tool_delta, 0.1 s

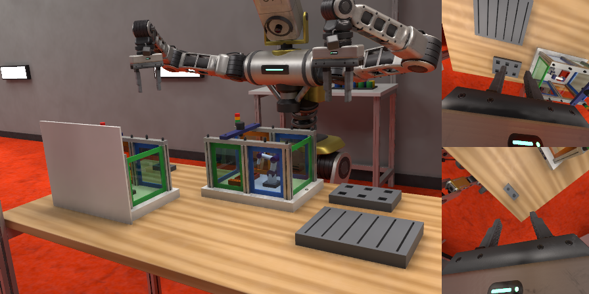R -272 164 1628, 1 100 0, -90 0 -44, 60. L 275 162 1082, 0 100 0, -82 0 57, 38. Base. Camera 477, -2 24 97, 100 7 0

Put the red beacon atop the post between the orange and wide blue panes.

R480514498499499500500 L500500500 B500500500
